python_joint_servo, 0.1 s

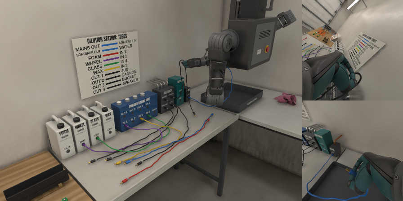R joints 38 111 -74 126 117 -25 -2, 324 -395 276, -22 41 -89, 97 10 -20, 1, tips 20 36 106, 19 59 108, 6 46 63, -10 44 56. L joints 0 0 -54 122 -83 -98 141, 433 77 400, 97 2 -23, 2 -100 -1, 0, tips 19 -38 106, 19 -51 107, 7 -44 63, -10 -43 56. Torso joints 546. Base. Camera -599 1339 789, 68 -62 -39, -68 -73 -3
right.servo_j([0.664, 1.942, -1.286, 2.198, 2.044, -0.439, -0.042])
right.gripper.move(0.001)
right.move_thumb(0.020, 0.036, 0.106)
right.move_index(0.019, 0.059, 0.108)
right.move_middle(0.006, 0.046, 0.063)
right.move_ring(-0.010, 0.044, 0.056)
left.servo_j([-0.007, 0.005, -0.944, 2.122, -1.449, -1.709, 2.462])
left.gripper.move(0.000)
left.move_thumb(0.019, -0.038, 0.106)
left.move_index(0.019, -0.051, 0.107)
left.move_middle(0.007, -0.044, 0.063)
left.move_ring(-0.010, -0.043, 0.056)
torso.move(0.546)
base.move(0.000, 0.000, 0.000)

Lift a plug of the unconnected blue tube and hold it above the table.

right.servo_j([0.663, 1.942, -1.286, 2.199, 2.043, -0.438, -0.040])
right.gripper.move(0.000)
right.move_thumb(0.021, 0.045, 0.102)
right.move_index(0.020, 0.049, 0.102)
right.move_ring(-0.011, 0.043, 0.055)
left.servo_j([-0.056, 0.075, -0.896, 2.193, -1.398, -1.688, 2.449])
left.move_thumb(0.021, -0.059, 0.092)
left.move_index(0.024, -0.032, 0.092)
left.move_ring(-0.010, -0.042, 0.056)
